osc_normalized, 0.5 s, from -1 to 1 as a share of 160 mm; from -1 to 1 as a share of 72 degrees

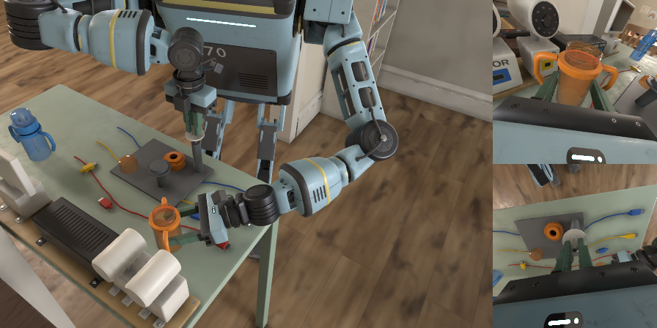R 338 -26 157, 0 -1 -100, 26 97 -1, 13. L 568 -11 56, 37 -90 -21, -92 -38 0, 59. Base. Camera 1013 259 739, -70 -16 -70, -23 97 1

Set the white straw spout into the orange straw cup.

[0.130, 0.005, 0.690, 0.000, 0.000, 0.000, 0.83, 0.000, 0.000, 0.000, 0.000, 0.000, 0.000, 0.04, 0.000, 0.000, 0.000]
